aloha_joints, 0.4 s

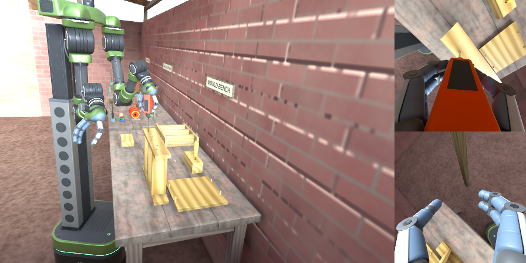R joints 55 -12 138 0 -69 135, 260 -588 360, -14 -59 -80, -92 37 -11, 70, tips 0 -44 146, 12 42 147, -12 43 147. L joints -52 21 115 -18 -99 -160, 410 -156 397, 1 -2 -100, 92 -40 2, 35, tips 0 25 144, 12 -27 145, -12 -27 146. Torso joints 749. Base. Camera 723 -1503 745, -2 95 -31, 100 5 8
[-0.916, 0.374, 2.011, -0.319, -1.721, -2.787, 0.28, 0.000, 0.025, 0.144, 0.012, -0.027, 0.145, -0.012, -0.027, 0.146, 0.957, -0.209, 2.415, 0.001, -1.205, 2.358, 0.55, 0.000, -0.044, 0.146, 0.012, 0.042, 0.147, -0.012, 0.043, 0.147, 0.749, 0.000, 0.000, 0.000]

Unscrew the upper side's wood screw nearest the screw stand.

[-0.914, 0.354, 1.997, -0.319, -1.703, -2.768, 0.16, 0.000, -0.006, 0.129, 0.012, -0.001, 0.137, -0.012, 0.001, 0.137, 0.954, -0.203, 2.414, -0.002, -1.211, 2.361, 0.55, 0.000, -0.044, 0.146, 0.012, 0.043, 0.147, -0.012, 0.043, 0.147, 0.747, 0.000, 0.000, 0.000]
